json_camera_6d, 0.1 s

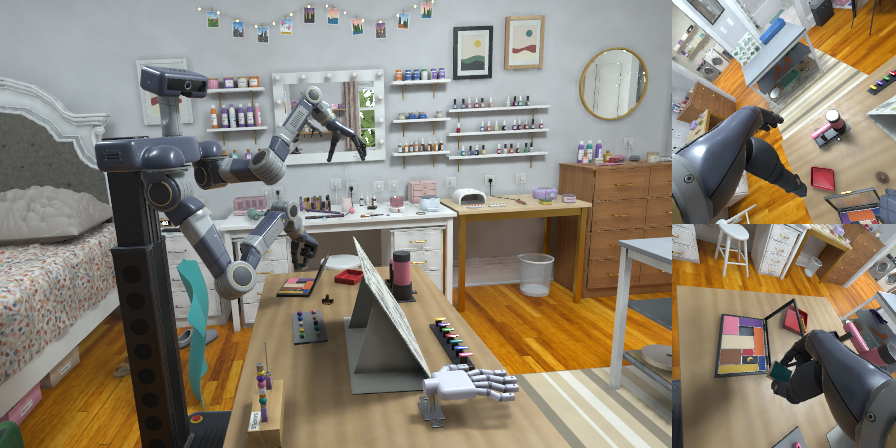R -123 139 1568, -10 97 24, 63 -12 76, 14, tips 15 27 124, 15 66 126, 7 45 63, -10 42 56, -22 41 51. L 36 -230 1565, 5 98 22, -100 4 1, 96, tips 15 12 123, 21 -106 124, 4 -106 125, -13 -107 122, -28 -104 102. Base. Camera 595, -5 -98 -21
{"right": {"position": [-0.123, 0.139, 1.568], "rotation": [-0.767, -0.229, 0.599, 0.634, -0.122, 0.764], "gripper": 0.014, "thumb": [0.015, 0.027, 0.124], "index": [0.015, 0.066, 0.126], "middle": [0.007, 0.045, 0.063], "ring": [-0.010, 0.042, 0.056], "little": [-0.022, 0.041, 0.051]}, "left": {"position": [0.036, -0.230, 1.565], "rotation": [-0.004, 0.216, -0.976, -0.999, 0.043, 0.014], "gripper": 0.096, "thumb": [0.015, 0.012, 0.123], "index": [0.021, -0.106, 0.124], "middle": [0.004, -0.106, 0.125], "ring": [-0.013, -0.107, 0.122], "little": [-0.028, -0.104, 0.102]}, "base": [0.000, 0.000, 0.000]}

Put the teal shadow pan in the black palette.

{"right": {"position": [-0.129, 0.135, 1.629], "rotation": [-0.864, -0.213, 0.456, 0.489, -0.143, 0.861], "gripper": 0.000, "thumb": [0.016, 0.036, 0.123], "index": [0.016, 0.057, 0.124], "middle": [0.007, 0.045, 0.063], "ring": [-0.011, 0.043, 0.056], "little": [-0.021, 0.041, 0.052]}, "left": {"position": [0.035, -0.230, 1.566], "rotation": [-0.004, 0.216, -0.976, -0.999, 0.043, 0.014], "gripper": 0.096, "thumb": [0.015, 0.012, 0.123], "index": [0.021, -0.106, 0.124], "middle": [0.004, -0.106, 0.125], "ring": [-0.013, -0.107, 0.122], "little": [-0.028, -0.104, 0.102]}, "base": [0.000, 0.000, 0.000]}
